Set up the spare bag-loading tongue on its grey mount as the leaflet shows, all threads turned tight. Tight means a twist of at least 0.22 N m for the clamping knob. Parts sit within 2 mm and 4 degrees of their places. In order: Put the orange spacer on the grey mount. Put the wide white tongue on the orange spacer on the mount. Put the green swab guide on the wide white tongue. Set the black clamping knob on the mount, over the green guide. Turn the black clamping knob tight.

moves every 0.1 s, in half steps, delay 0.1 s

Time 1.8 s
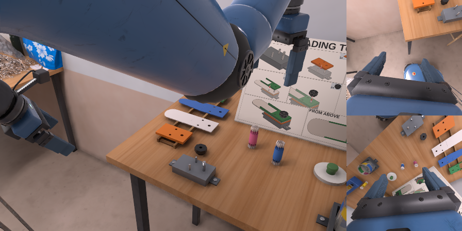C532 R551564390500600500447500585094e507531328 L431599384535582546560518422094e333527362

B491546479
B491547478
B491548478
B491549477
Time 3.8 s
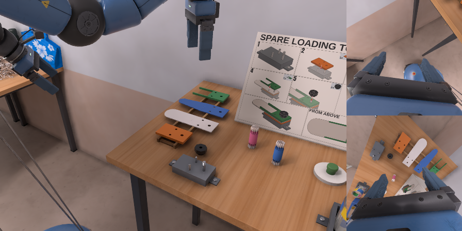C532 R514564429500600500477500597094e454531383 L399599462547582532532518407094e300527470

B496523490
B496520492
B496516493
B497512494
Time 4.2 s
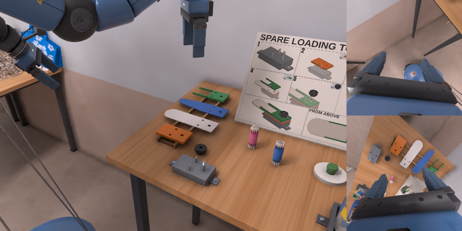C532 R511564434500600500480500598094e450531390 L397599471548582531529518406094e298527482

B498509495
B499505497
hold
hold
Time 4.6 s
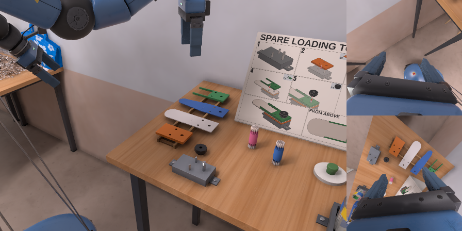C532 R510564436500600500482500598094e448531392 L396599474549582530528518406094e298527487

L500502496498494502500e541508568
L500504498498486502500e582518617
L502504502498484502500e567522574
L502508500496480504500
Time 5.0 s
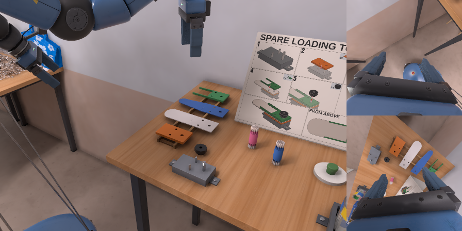C532 R510564435500600500482500598094e448531392 L396600473547583531532517407094e307529500

L499512494495466507500
L499514488493450509500
L501516486489442509500
L503518488487438507500
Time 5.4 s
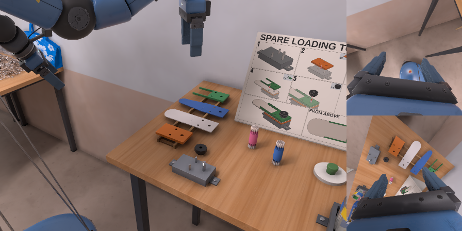C532 R510564436500600500482500598094e448531392 L397602473533586538555515418094e312538494

L503518488487438507500
L503518490486438505500
L503518490486438503500
L503516488486438501500
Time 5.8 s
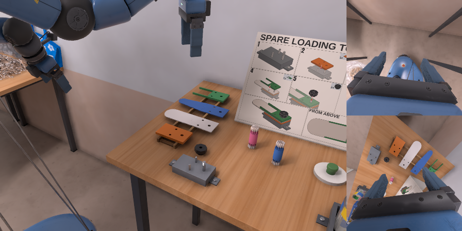C532 R510564435500600500482500598094e448531392 L397606470510591539586512451094e317550476

L503514486486438499500
L505512485488440499500
L507512485488438497500
L507512487487438495500
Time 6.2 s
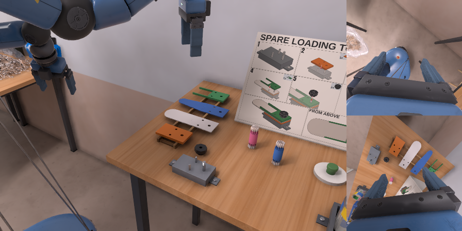C532 R510564435500600500482500598094e448530392 L398610467494595531599509490094e324556465

L507510489489438495500
L509508489491438495500
L511508489491438495500
L511508491493438495500
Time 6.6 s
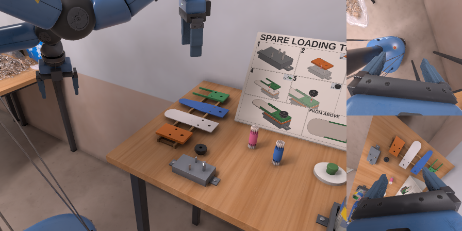C532 R510564435500600500482500598094e448531392 L400612464486597518593507537094e329559458

L511506491495438494500
L513502491495438494500
L515502492495436494500
L517502492495436494500
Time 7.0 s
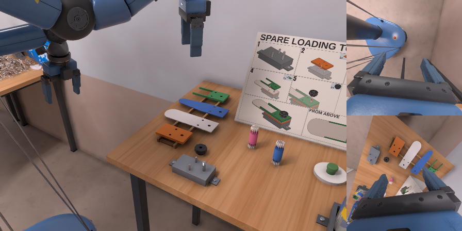C532 R510564435500600500482500598094e448531392 L402614462484599506565506575094e332561453

L517500492498438496500
L518498494498438498500
L520498494498436498500
L521498492498436498500
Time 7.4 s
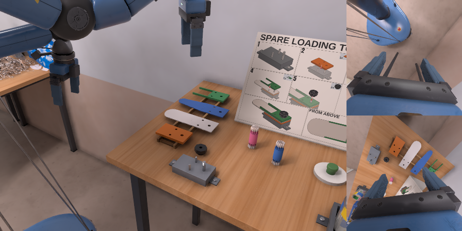C532 R510564435500600500482500598094e448531392 L407614461487599495516507598094e335562451

L523496492498436500500
L525494494496436500500
L525494494496436500500
L525494492496438502500
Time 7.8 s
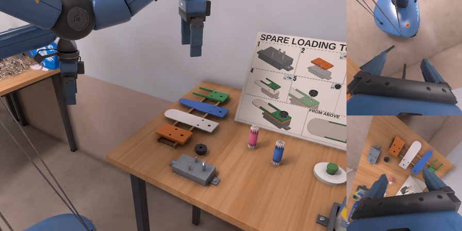C532 R510564435500600500482500598094e448531392 L412613459492599488467509594094e339563450

L529492491494438503500
L531490493494436501500
L529490493492436501500
L532490495490438501500
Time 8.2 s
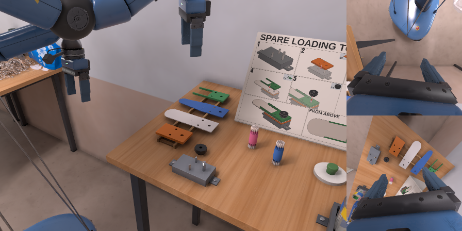C532 R510564435500600500482500598094e448531392 L418611457498598481427512567094e342564450

L534488495490438501500
L534488495490438501500
L534488497488438499500
L534488499488436497500
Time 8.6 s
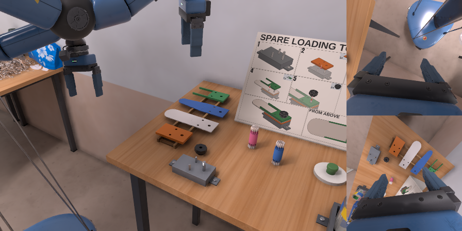C532 R510564435500600500482500598094e448531392 L425609456507597476406514530094e345565450

L536486501488436497500
L536486501487438495500
L536486501487438493500
L536488503487438493500
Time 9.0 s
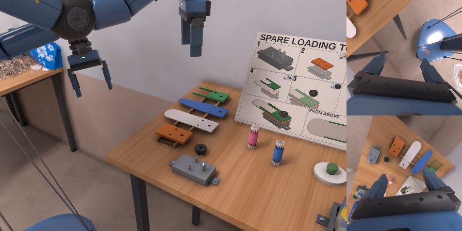C532 R510564435500600500482500598094e448531392 L434606456523594474405516475094e345565450

L537486506489438491500
L537484508489438489500
L537484508491440487500
L535486509491440487500
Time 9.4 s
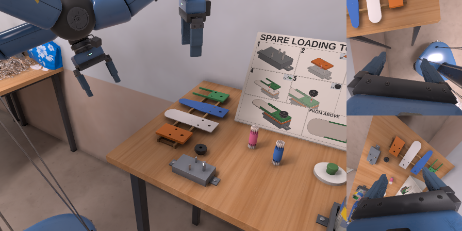C532 R510564435500600500482500598094e448531392 L442603457540589481429517432094e342564450

L531488509493444487500
L529488509495452486500
L523488508497460488500
L517492506497470492500
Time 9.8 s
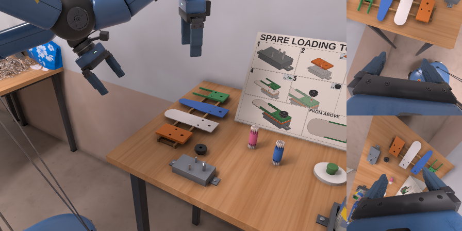C532 R510564435500600500482500598094e448531392 L449601459553585494461518410094e339564453

L510494503498484496500
L502498502
hold
hold
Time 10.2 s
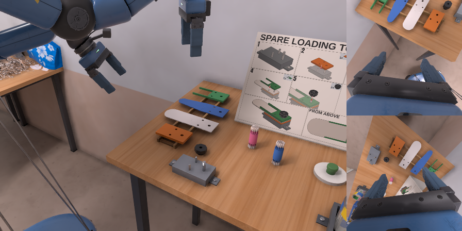C532 R510564435500600500482500598094e448531392 L452599460557582503479518404094e339564455

hold
hold
B501504498
B505514492
B511526484
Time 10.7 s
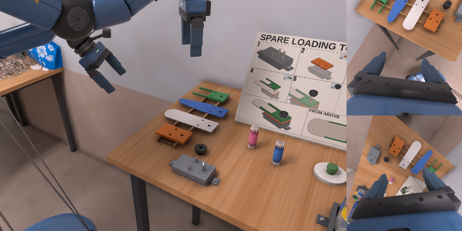C532 R511564435500600500482500598094e448531393 L452599460557582502478518404094e340564455

B516538477
B520547473
B522553470
B524555468
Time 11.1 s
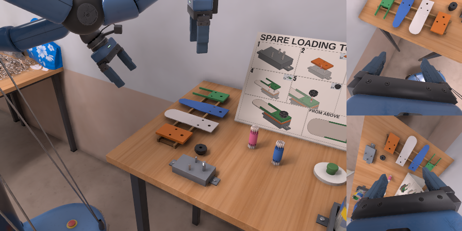C532 R517564443500600500490500599094e451531403 L461599472557582498471518406094e347564473

B523553468
B521548470
B517540475
B513531481
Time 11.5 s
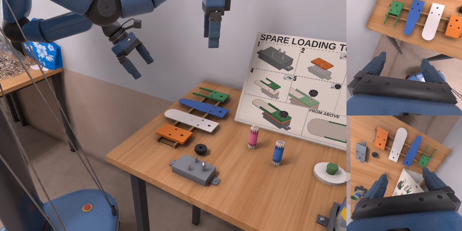C532 R527564453500600500499500600094e457530419 L474600487557582492462517409094e360564499

B508520488
B503508495
hold
hold
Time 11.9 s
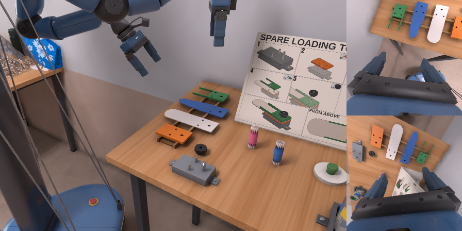C532 R531564456500600500502500600094e460530425 L478600492556582490460517410094e367564509

hold
hold
hold
hold
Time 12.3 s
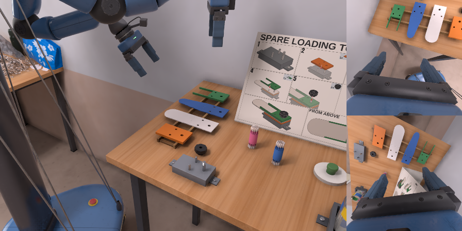C532 R529564454500600500502500600094e460531425 L477599490557582491460518410094e366564508

hold
hold
hold
B500501500
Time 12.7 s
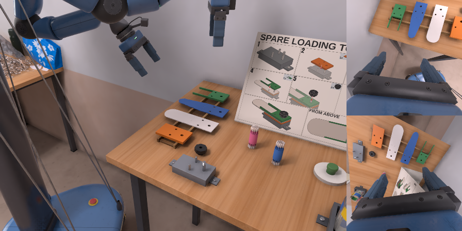C532 R530564455500600500502500600094e460531425 L478599491556582491460518410094e367564509

B504507497
B511518492
B518531486
B524541481
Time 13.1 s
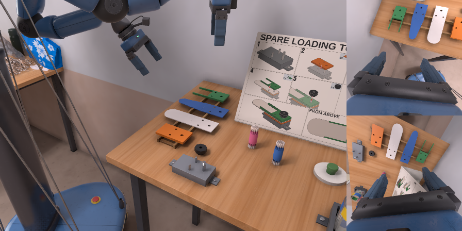C532 R531563455500600501503499600094e462531428 L479599492557582491459518411094e369564512

B528547478
B529550478
B527548479
B524542480
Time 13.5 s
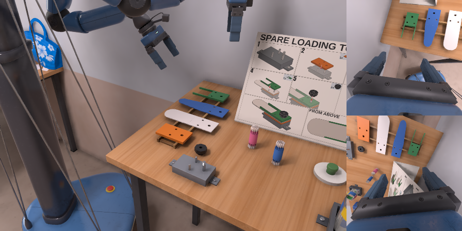C532 R547564468500600500511500599094e473531442 L498600508555582486452517414094e386564532

B519533484
B513521489
B506509495
hold
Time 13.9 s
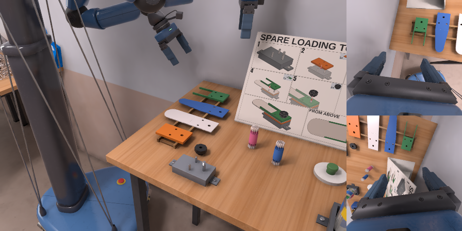C532 R556564474500600500515500599094e482530452 L508600516555582483448517416094e399564547

hold
hold
hold
hold
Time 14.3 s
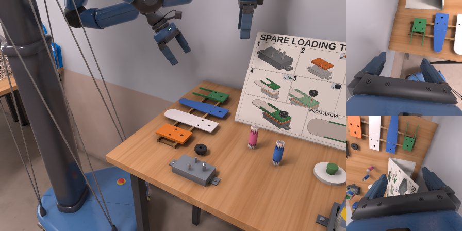C532 R554564472500600500515500599094e482530452 L507599514555582484449518416094e399564547

hold
hold
hold
hold
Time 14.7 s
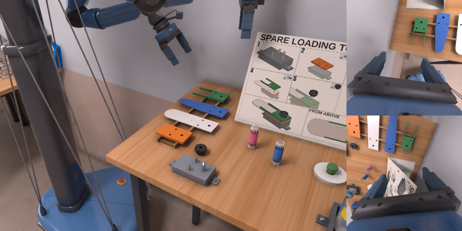C532 R555564473500600500515500599094e482531452 L508599515555582484449517416094e399564547

R497504494494488503500 L476508506
R499510494488474503495 L453520517
R497516492484462506500 L430530525
R495520486478454506493 L415538530
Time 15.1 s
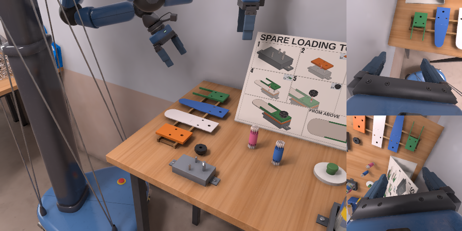C532 R555566471498600494501506600094e482530453 L501602517555582484449518416094e394561548

R492524481476448506500 L405542533
R488526475475444506500 L405542531
R481526472475442506500 L414538526
R477526470475442506496 L428532523
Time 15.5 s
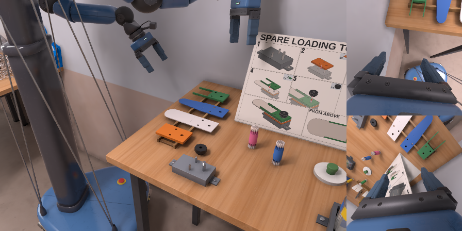C532 R553571467499597475461523589087e480531456 L480612525555582484449518416094e373550551

R473528466475442506500 L444526520
R466530465475444506497 L459520514
R460530460475444508500 L476510506
R454532456475442508500
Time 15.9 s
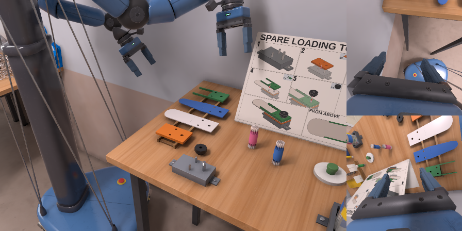C532 R546578459509591459426534558080e470542455 L469617528555582484449518416094e362541545

R450536457477442508500
R445540455477442510496
R443542453475442510500
R439544452475444510500
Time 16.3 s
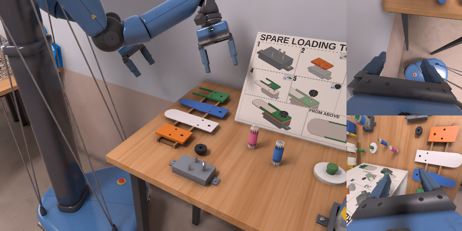C532 R534586449524583450407534513076e452557450 L469617528555582484449518416094e362540545

R435546450477444512500
R433548450477442512500
R433550450477442512500
R433550450475444510497
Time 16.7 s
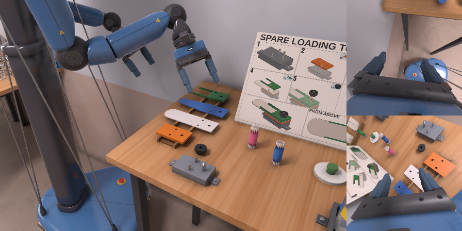C532 R519597439539577450409524465076e427566439 L469617528555582484449518416094e362541545

R435548452475446508500
R437546456477450508500
R446542461478458506500
R455538468482464502500
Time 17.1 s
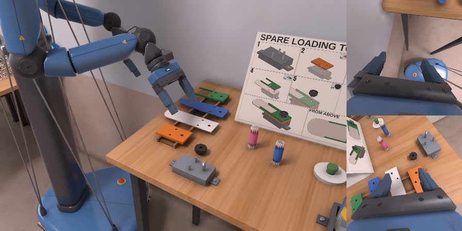C532 R505607428553572455430508429073e401568429 L468617528555582484449518416094e362541545

R467532475486472501500
R478528484490482501500
R489516493496492500500
hold
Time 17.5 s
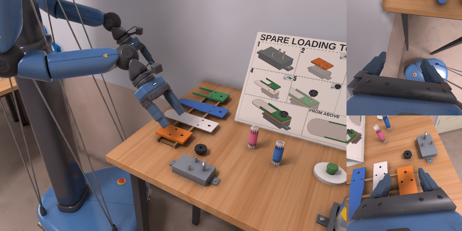C532 R499613424560568459443501418073e387565425 L468617528555582484449518416094e362541545

R500500500500500500500
hold
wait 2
R504514498
R508528495
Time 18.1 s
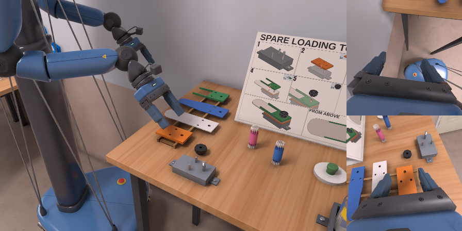C532 R498614423561568459444500417073e386565425 L469617528555582484449518416094e362541545

R509534493
R511534493500498500500
R510528495
R506520495500500500469
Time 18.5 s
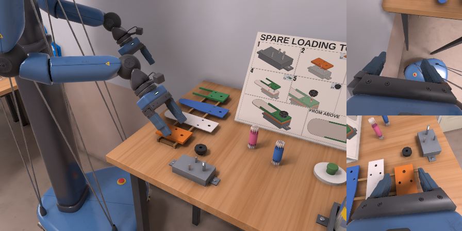C532 R500621422561568460445500417073e389565427 L469617528555582484449518416094e362541545

R504512498
R502508498
hold
hold
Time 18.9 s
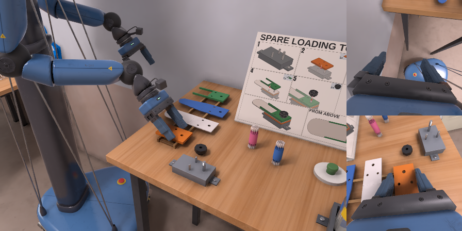C532 R502624421561568460445500417058e390566427 L468617528555582484449518416094e362541545

hold
R502482496
R503462490
R511454467
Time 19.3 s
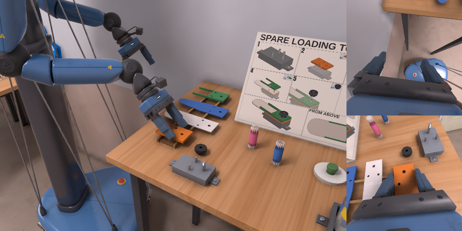C532 R502622421561568460445501417057e390566427 L469617528555582484449518416094e362541545

R517456442498500498500
R523462429
R525472427
R524482433
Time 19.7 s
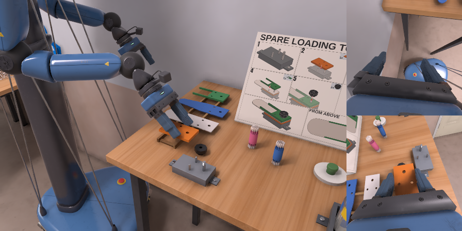C532 R506613408562568460445500416057e390566432 L468617528555582484449518416094e362541545

R521488444500502500500
R516496456
R513500469500500500500
R506502483
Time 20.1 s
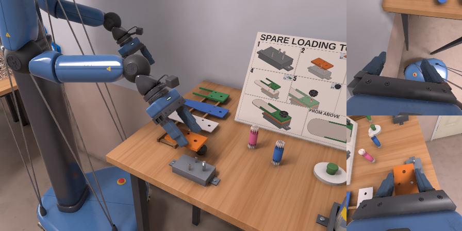C532 R510611396561568459444501417057e395567435 L469617528555582484449518416094e362541545

hold
hold
hold
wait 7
R506500479
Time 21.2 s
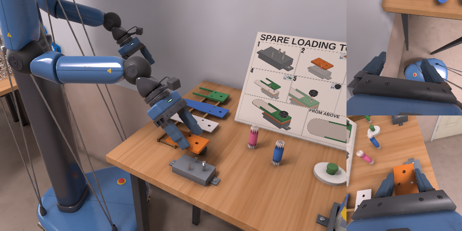C532 R511612395561568460445501417057e396567435 L469617528555582484449518416094e362541545

R512502459
R516506454
R514508458
R509508469
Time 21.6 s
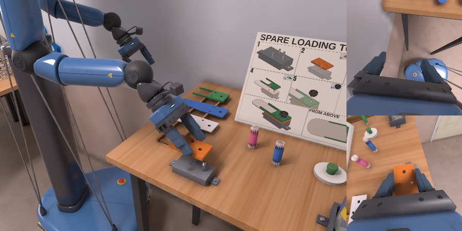C532 R513612388561568460445501417057e401568435 L468617528555582484449518416094e362541545

R506506479500498500500
R503504490
R500504498
R498506500
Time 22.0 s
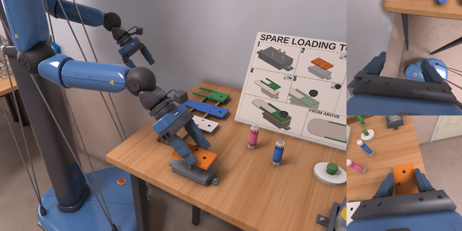C532 R514614383562568460445501416057e404568435 L469617528555582484449518416094e362541545

R500508500
R500510500
R500512502
R500514502
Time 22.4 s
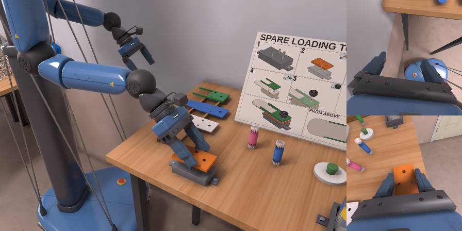C532 R514615383562568460445501416057e404568435 L469617528555582484449518416094e362541545

R500514500
R500514500
R500514500
R500514500
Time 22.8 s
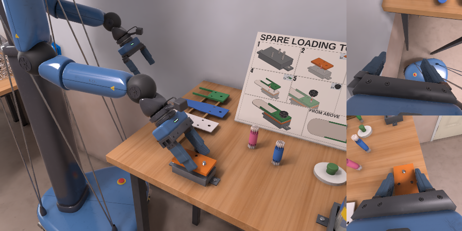C532 R514619383562568460445501416057e404568435 L469617528555582484449518416094e362541545

R500514500
R500510500
R500506500
hold
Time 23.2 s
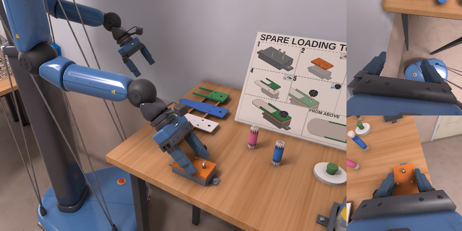C532 R514622383562568460445501416057e405568435 L469617528555582484449518416094e362541545

hold
hold
R500500500500500500514
hold
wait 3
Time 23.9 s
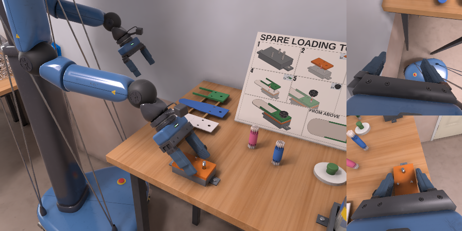C532 R514622383562568460445501416068e405568434 L469617528555582484449518416094e362541545

hold
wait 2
R499476510
R502454526
R506458560498500500500
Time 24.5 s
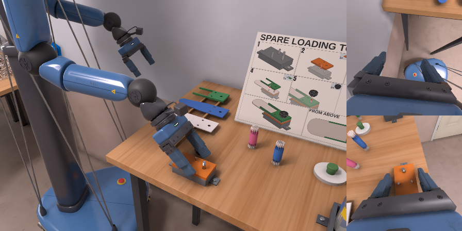C532 R514620384562568460446501416071e404568435 L469617528555582484449518416094e362541545

R509472596498500498500
R513484615
R516494621500500500503
R516498621
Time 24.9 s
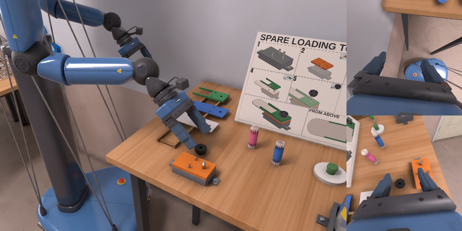C532 R516613403562567459445500416071e401568433 L468617528555582484449518416094e362541545

R517498615502500500500
R516500601
R512500585502500502500
R508508564
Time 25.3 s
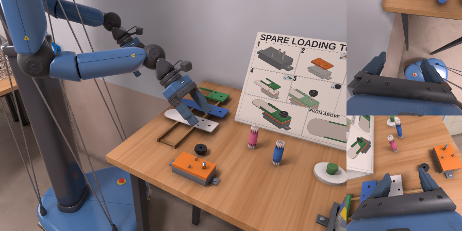C532 R520613427562567459445500417074e406568431 L469617528555582484449518416094e362541545

R506514542
R504510520
hold
hold
